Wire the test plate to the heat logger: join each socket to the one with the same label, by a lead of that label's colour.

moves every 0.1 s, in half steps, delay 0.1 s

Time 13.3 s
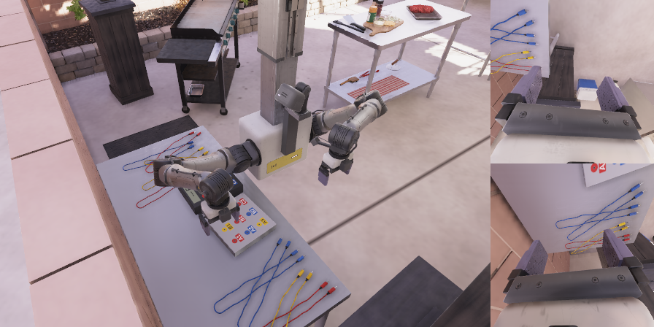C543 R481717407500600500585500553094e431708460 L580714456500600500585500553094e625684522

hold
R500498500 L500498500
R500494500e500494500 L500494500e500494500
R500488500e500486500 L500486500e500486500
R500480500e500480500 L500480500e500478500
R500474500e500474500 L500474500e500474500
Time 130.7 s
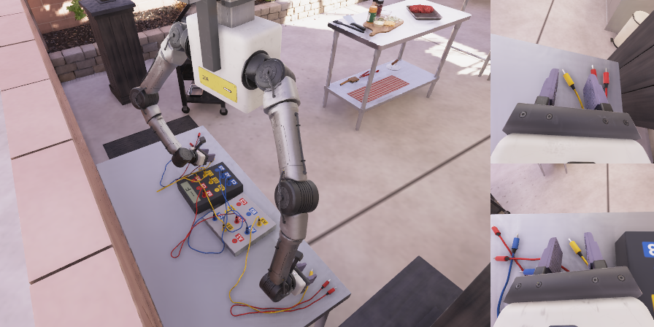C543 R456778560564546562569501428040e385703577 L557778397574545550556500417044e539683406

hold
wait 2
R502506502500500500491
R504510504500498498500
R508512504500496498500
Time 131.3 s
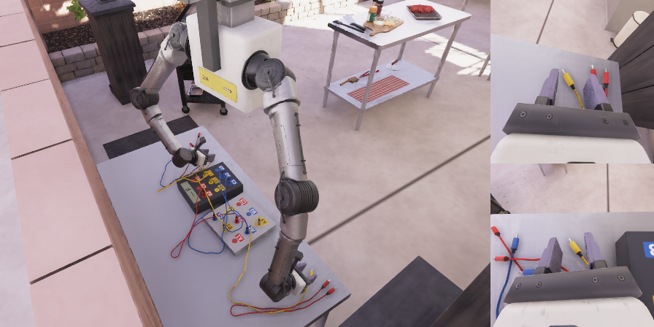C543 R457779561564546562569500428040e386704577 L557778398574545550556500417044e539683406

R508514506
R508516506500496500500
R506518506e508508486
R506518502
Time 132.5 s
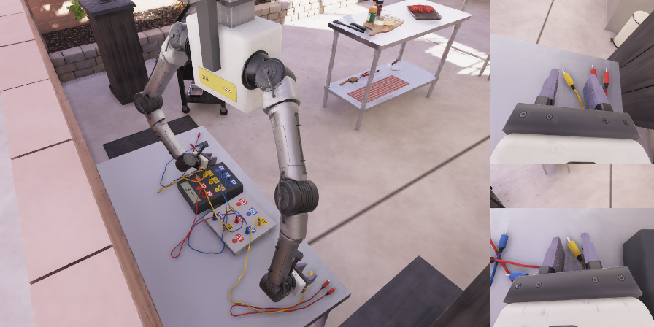C543 R459786562563545564571500430031e390707574 L557778398574545550556500417044e539683406

hold
hold
hold
hold
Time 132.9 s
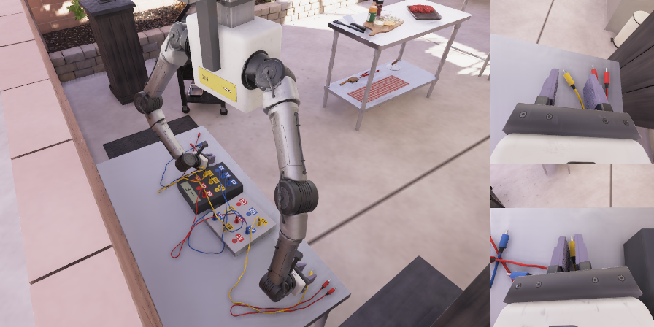C543 R458786562563545564571500430012e390707574 L557778398574545550556500417044e539683406

hold
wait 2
R504504498500500500520
hold
hold
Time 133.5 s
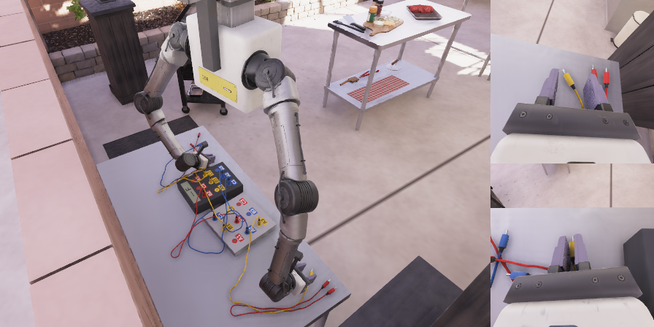C543 R458786562563544564571500430011e390707574 L557778398574545550556500417044e539683406

hold
R504504498498500500500
hold
hold
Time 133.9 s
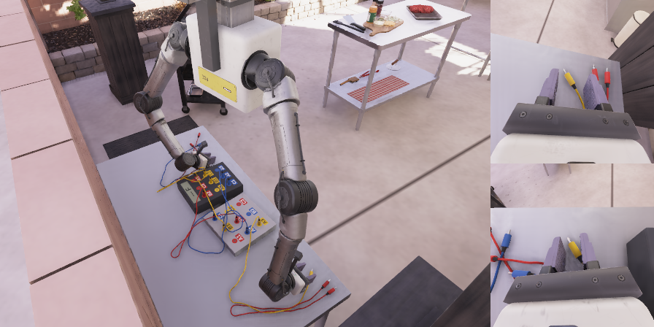C543 R457786563562545564572501430030e390707574 L557778398573545550556500417044e539683406

hold
hold
hold
hold
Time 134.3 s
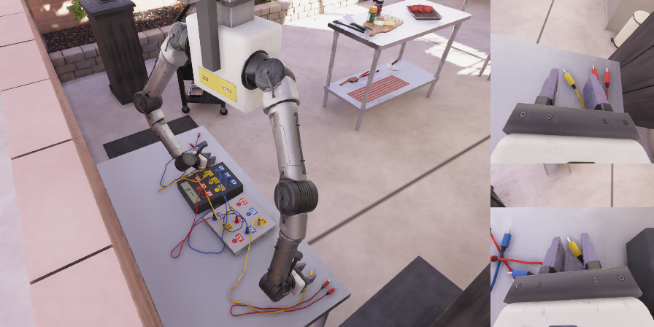C543 R457786563562545564572501430030e390707574 L557778398574545550556500417044e539683406

hold
R510498494
R510490494
R502480496500500500509
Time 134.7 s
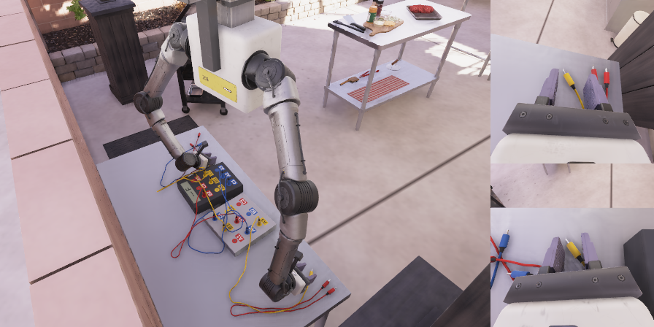C543 R459785562563545564572500430031e389707574 L558778397574545550556500417044e539683406

R492472496
R490472492
R490476490
R492484492
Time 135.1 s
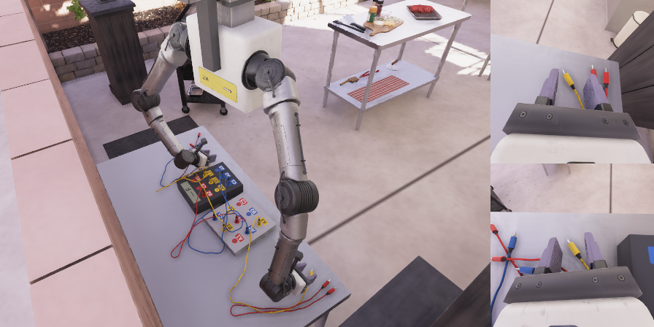C543 R457779561562545564572500430040e386704575 L557778397574545550556500417044e539683406

R496492496
hold
hold
hold
R502506504500500500491
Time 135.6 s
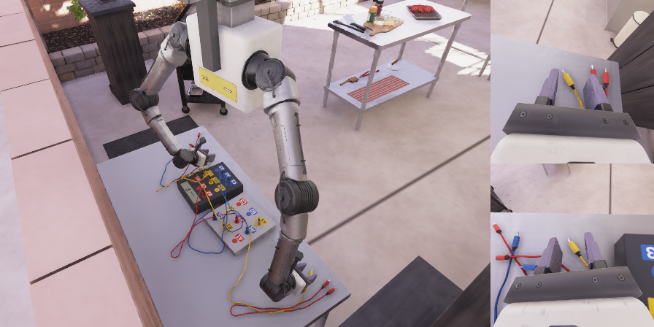C543 R457778560562545564572500430040e386704575 L557778397574545550556500417044e539683406

R504510506500498500500
R506514508
R506516508500498500500
R506516508498498500500
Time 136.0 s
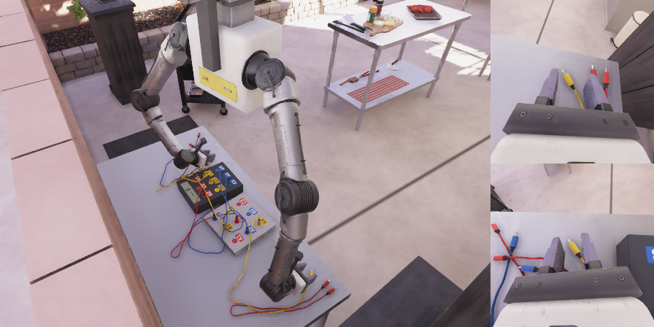C543 R457781562562545565572500431031e387705575 L557778397574545550556500417044e539683406

R504516506
R502518504
R502518502
R502514500
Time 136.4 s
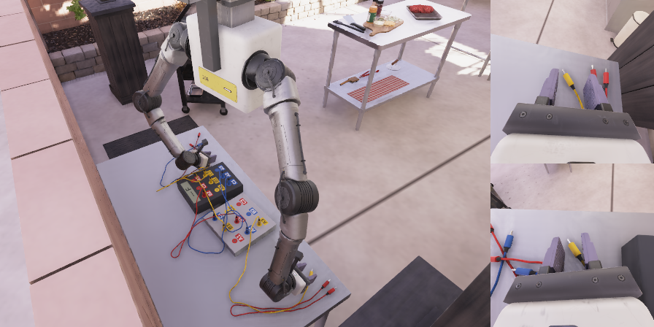C543 R458784563561545565573500431031e389706575 L557778398574545550556500417044e539683406

R500512500
hold
R500504500
R500504500500498500469
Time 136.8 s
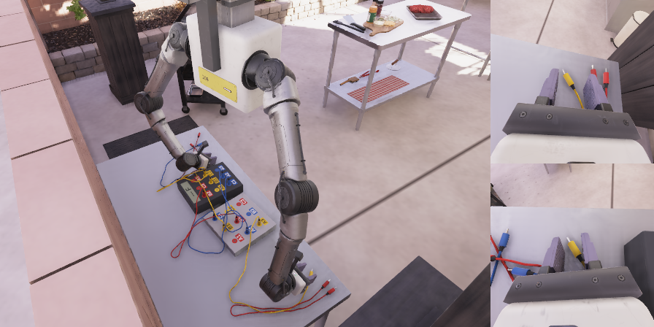C543 R458786563561545565573500431031e390707574 L557778398574545550556500417044e539683406

hold
hold
hold
hold
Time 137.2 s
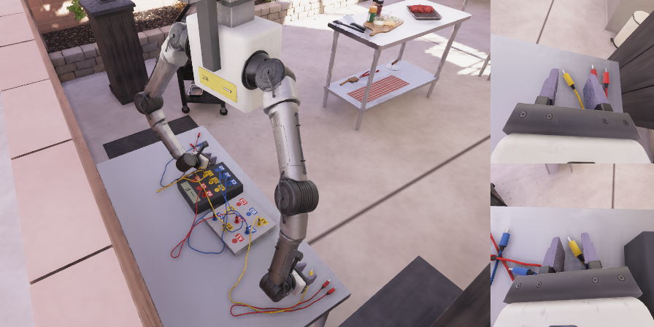C543 R458786563561545566573500432026e390707574 L557778398574545550556500417044e539683406

hold
hold
hold
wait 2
R504504498498502500510
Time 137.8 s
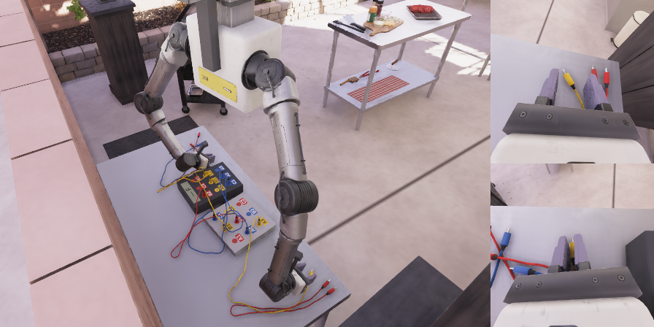C543 R458786563561545566573500432011e390707574 L557778398574545550556500417044e539683406

R504504498498502500506
hold
hold
hold
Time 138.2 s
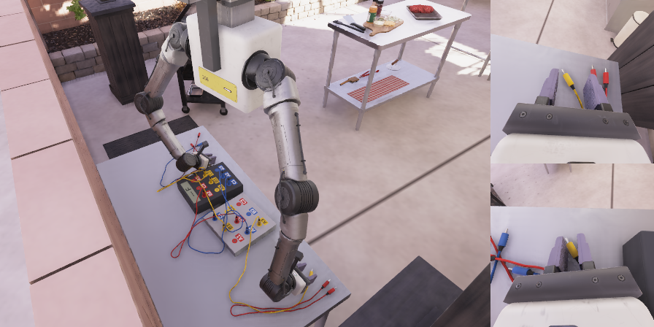C543 R459786562561545565573500432021e390707574 L558778397574545550556500417044e539683406

hold
R500502502
R498500502
R496500500
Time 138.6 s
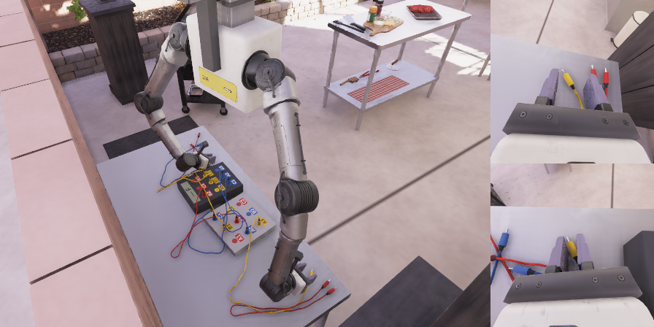C543 R458786563561545565573500431017e390707574 L557778397574545550556500417044e539683406

R492500496
R494500494
R496502496
R500504500
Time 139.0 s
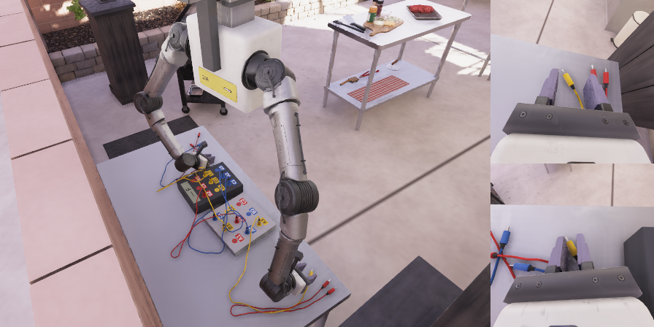C543 R457786562561545565573500431017e390707574 L557778398574545550556500417044e539683406

R500504500
hold
R500504500500500502491
R500504500500500502491
R500504500498500500491
hold
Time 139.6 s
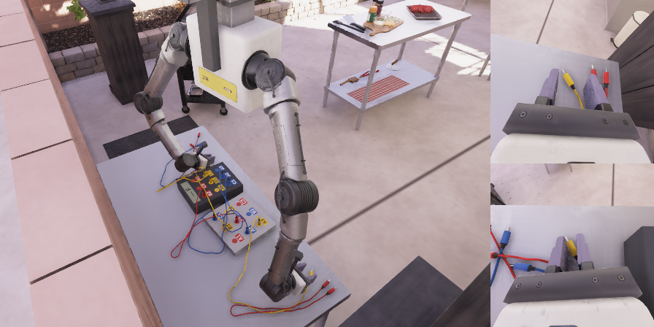C543 R457786562561545565573500431017e390707574 L557778398574545550556500417044e539683406

R502504498500500500494
R502504498500500500494
R502504498498500500494
R502504498498500500494
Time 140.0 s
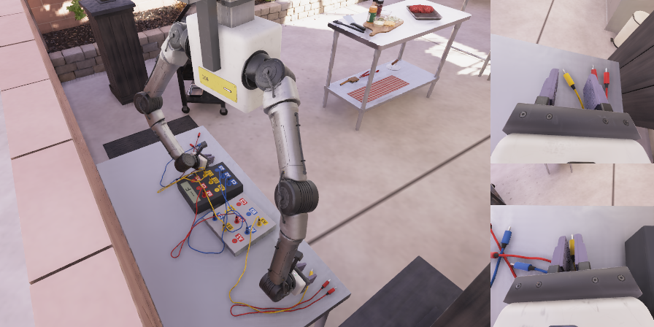C543 R457786562561545565573500431011e390707574 L557778398574545550556500417044e539683406

hold
hold
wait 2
R504486496496500502500
R504464492494500504500
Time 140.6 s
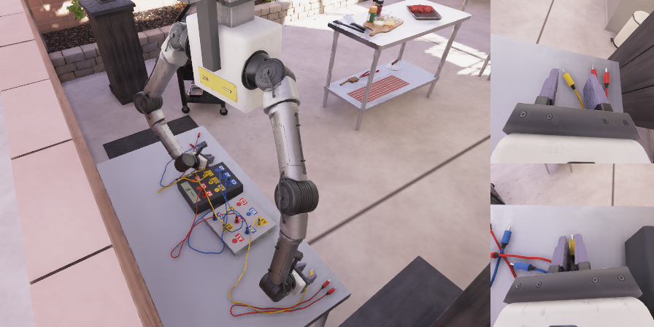C543 R457785562561546565573500432011e389706575 L557778398574545550556500417044e539683406

R504446488492498508500e468474504
R504434480488498512500
R508426470480498516500
R512422466476498520500
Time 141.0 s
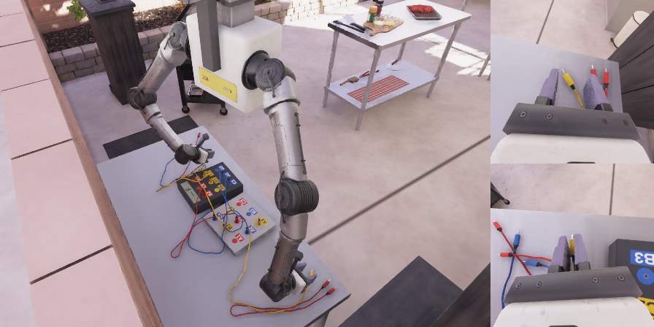C543 R458771557555558560574499433011e382700576 L557778397574545550556500417044e539683406

R514420462474498522500
R514424458472498522500
R515434452472498522500
R517446444472496522500
